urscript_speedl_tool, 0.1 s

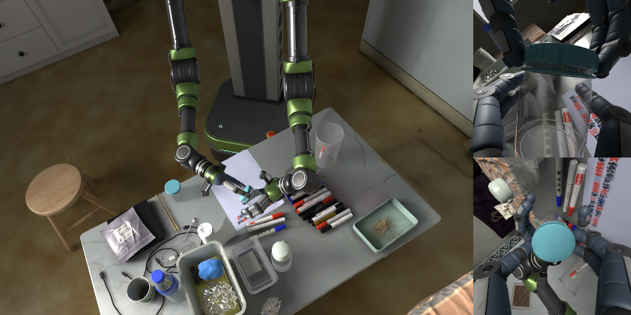R -95 1023 545, 78 54 -32, -24 72 65, 51, tips 0 -33 145, 12 36 146, -12 35 146. L -93 1068 512, -87 33 -35, -10 59 80, 68, tips 0 43 145, 12 -41 147, -12 -42 146. Camera 1176, -10 82 56, 99 12 0

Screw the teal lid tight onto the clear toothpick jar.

speedl(in_tool([0.005, 0.005, -0.002, -0.04, 0.12, -0.65]), a=5) # right
rq_move(181) # right
set_thumb([0.000, 0.000, 0.000]) # right
set_index([0.000, 0.000, 0.000]) # right
set_middle([0.000, 0.000, 0.000]) # right
speedl(in_tool([0.000, 0.000, 0.000, 0.00, 0.00, 0.00]), a=5) # left
rq_move(117) # left
set_thumb([0.000, 0.000, 0.000]) # left
set_index([0.000, 0.000, 0.000]) # left
set_middle([0.000, 0.000, 0.000]) # left
